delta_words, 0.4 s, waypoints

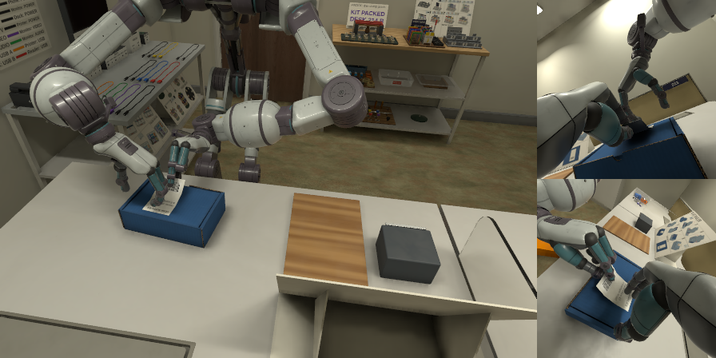R -308 567 677, -13 99 5, 95 14 -27, 69, tips 21 13 153, 30 103 155, 6 103 154. L -240 578 736, -19 56 -80, -3 81 58, 0, tips 21 -50 153, 25 -65 155, 9 -56 79. Base. Camera 681, 2 61 79, 100 -3 0

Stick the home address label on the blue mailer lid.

R right 1 down 1 near 1 tipaway 0 open 1t500500500i500500500m500500500 L right 0 tipaway 0t501493498i501508497m500501501 B500500500
